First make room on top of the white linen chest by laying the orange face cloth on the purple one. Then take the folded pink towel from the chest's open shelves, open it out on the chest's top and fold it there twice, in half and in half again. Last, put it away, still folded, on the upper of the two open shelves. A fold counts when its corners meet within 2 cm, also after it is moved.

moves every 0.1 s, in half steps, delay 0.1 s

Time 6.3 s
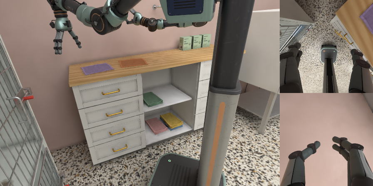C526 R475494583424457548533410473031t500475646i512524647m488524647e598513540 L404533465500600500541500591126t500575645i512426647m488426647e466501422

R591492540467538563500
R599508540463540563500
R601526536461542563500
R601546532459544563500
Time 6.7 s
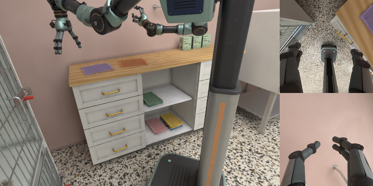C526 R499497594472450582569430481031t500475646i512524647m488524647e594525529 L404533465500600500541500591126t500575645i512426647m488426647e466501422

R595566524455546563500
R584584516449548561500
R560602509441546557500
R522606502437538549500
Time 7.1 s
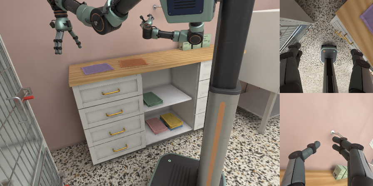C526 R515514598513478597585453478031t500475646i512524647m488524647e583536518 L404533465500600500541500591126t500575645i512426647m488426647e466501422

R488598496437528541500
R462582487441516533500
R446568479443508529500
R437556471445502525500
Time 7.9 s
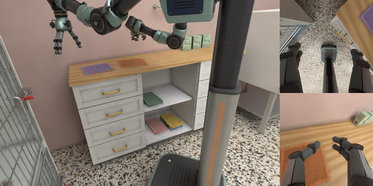C526 R493545587518562577597477495032t500475646i512524647m488524647e551538514 L404533465500600500541500591126t500575645i512426647m488426647e466501422

R429510446460488515500
R435502449464488513500
R439496449468488513500
R445492449472488511500
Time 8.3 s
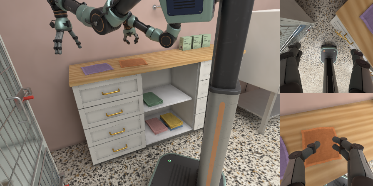C526 R477547575505582558599487509032t500475646i512524647m488524647e540535513 L404533465500600500541500591126t500575645i512426647m488426647e466501422

R451490453474488509500
R459488459478488508500
R465486461482490506500
R471488467486492506500
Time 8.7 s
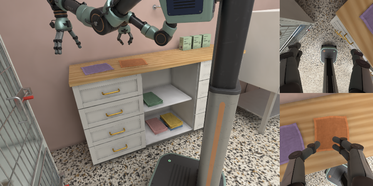C526 R468545566497590543598495518032t500475646i512524647m488524647e533532513 L404533465500600500541500591126t500575645i512426647m488426647e466501422

R477488473488492506500
R484490480490494504500
R492494488494496502500
R498496494
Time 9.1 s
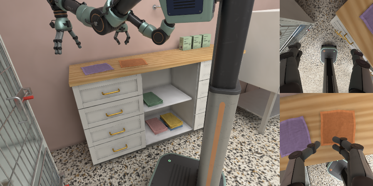C526 R463544562492593536597499523032t500475646i512524647m488524647e530530513 L404533465500600500541500591126t500575645i512426647m488426647e466501422

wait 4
R500498498
hold
hold
hold
R502500498 L502502498
R502512498e496512502 L502512498e496510500
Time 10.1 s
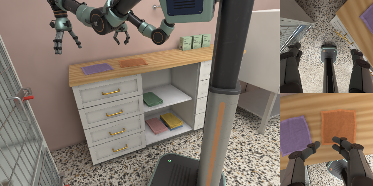C526 R463544562492593536597499523032t500475646i512524647m488524647e530530512 L404533465500600500541500591126t500575645i512426647m488426647e466502422

R502528498e496528502 L502526496e496528500
R502540498e496540500 L502540496e498540500
R500548500e500542500 L500550498e498542498
R500548498e500542498 L502550498e498542498
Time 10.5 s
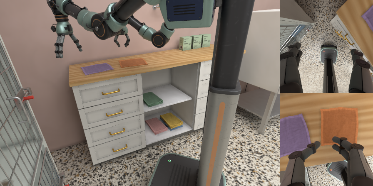C526 R463551562492593536597499523032t500475646i512524647m488524647e531538512 L404540465500600500541500591126t500575645i512426647m488426647e466510422

R502540498e498540500 L502542498e498538500
R502538496e498540500 L504538498e498538500
R502538498e496540500 L504538496e498538500
R502538498e496538500 L502538496e496538500
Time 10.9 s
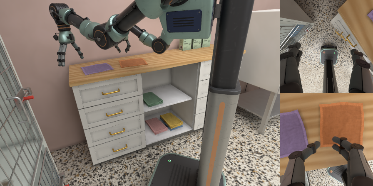C526 R463561562492593536597499523032t500475646i512524647m488524647e531547512 L404550465500600500541500591126t500575645i512426647m488426647e466519422

R502540498e496540500 L500540498e496538500
R502540498e496542500 L502542498e496538500
R500534498e494538502 L502536498e496538500
R500522498e492532504 L502524498e494530500
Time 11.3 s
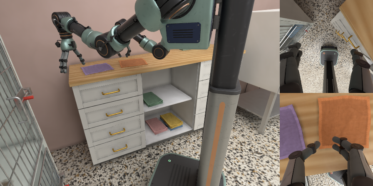C526 R463570562492593536597499523032t500475646i512524647m488524647e531557512 L404559465500600500541500591126t500575645i512426647m488426647e466528422

hold
hold
hold
hold
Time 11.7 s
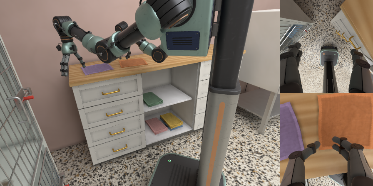C526 R463572562492593536597499523032t500475646i512524647m488524647e530559513 L404561465500600500541500591126t500575645i512426647m488426647e466530422

hold
R500506498498500498500
R500516498494500496500
R498530498490502492500 L502498496
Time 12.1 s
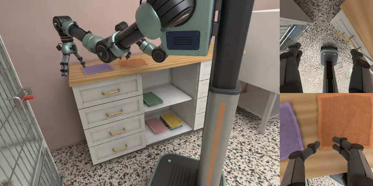C526 R463573562493593535597499523032t500475646i512524647m488524647e530558513 L404561465500600500541500591126t500575645i512426647m488426647e466530422

R498542498488502490500
R498542498490502494500
R500536498496500498500
R502530498
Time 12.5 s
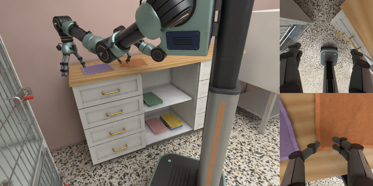C526 R462582562499596528597495522032t500475646i512524647m488524647e529558513 L404561465500600500541500591126t500575645i512426647m488426647e466530422

R502526496500500500500
R502522496
R502518498
hold
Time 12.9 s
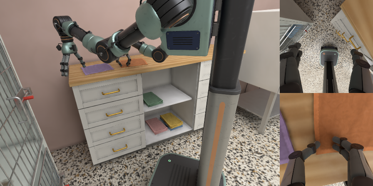C526 R462586562499596529597495522031t500475645i512524647m488524646e530559513 L404561465500600500541500591126t500575645i512426647m488426647e466530422

hold
hold
R504512498t500505500i500494500m500497501
R506508498
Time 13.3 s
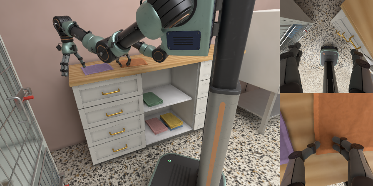C526 R462586562499596529597494522030t500476645i512523647m488524646e530559513 L404561465500600500541500591126t500575645i512426647m488426647e466530422

R508508498t500505500i500494500
R508508498t500505500i500494500m500496501
R508508498t500505500i500494500
R508508498t500505500i500494500m500497501
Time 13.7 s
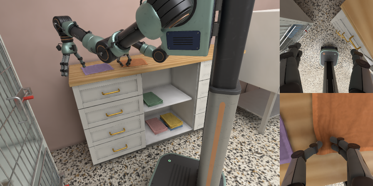C526 R464586562499596528597494522017t500483645i512515647m488519646e531559513 L404561465500600500541500591126t500575645i512426647m488426647e466530422

Rt500505500i500494500m500497501
R506508498t500505500i500494500m500497501
R508508498t500505500i500494499m500500501
R508508498t500505500i500494499m500503501
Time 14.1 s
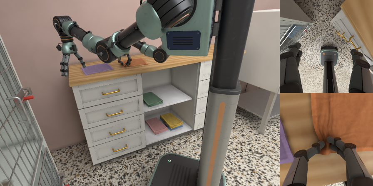C526 R465586562499596528597495522006t500488645i512508647m488516645e532559513 L404561465500600500541500591126t500575645i512426647m488426647e466530422

R508508498t500505500i500494500
Rt500505500
Rt500506500i500493500
R506506498t500512494i500489495m500495499
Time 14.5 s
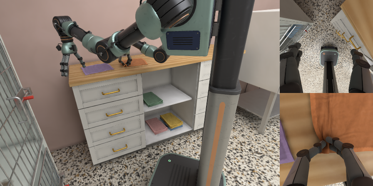C526 R465586562498596528597495522003t500491647i512506649m488516645e533560514 L404561465500600500541500591126t500575645i512426647m488426647e466530422

R504498498t500523487i500480489m500485495
R498486496502500500500t500531479i500472483m500478491
R490464494t500529481i500472484
R486448494504500502500m500484493
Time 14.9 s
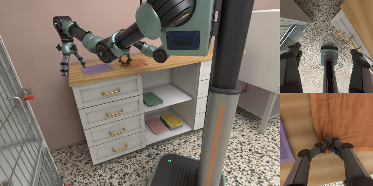C526 R464583562498596529597495522000t500494645i512506648m488509644e531559513 L404562465500600500541500591126t500575645i512426647m488426647e466530422

R488452494
R492470494504500500500
R496482498
hold
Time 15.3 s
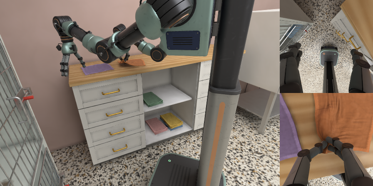C526 R462576561498595531597495522000t500494645i512506648m488509644e527557513 L404561465500600500541500591126t500575645i512426647m488426647e466530422

hold
hold
hold
R496490502500500504500
R488478510500500510500
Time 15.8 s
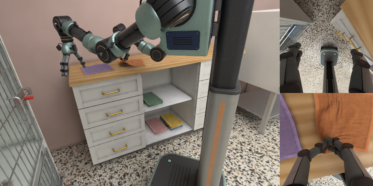C526 R461576562497595531597496522000t500494645i512506648m488509644e527557513 L404561465500600500541500591126t500575645i512426647m488426647e466530422

R474460519500500516500
R457444525501500524500
R443438525501502530500
R433436523501502534500
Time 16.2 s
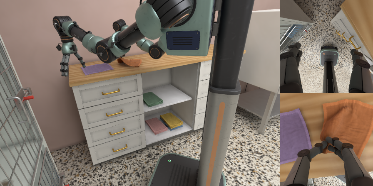C526 R450564567479593532597515521000t500494645i512506648m488509644e525552518 L404561465500600500541500591126t500575645i512426647m488426647e466530422

R428450512499502536500
R424466500499502538500
R418480488501500538500
R410484480501500536500
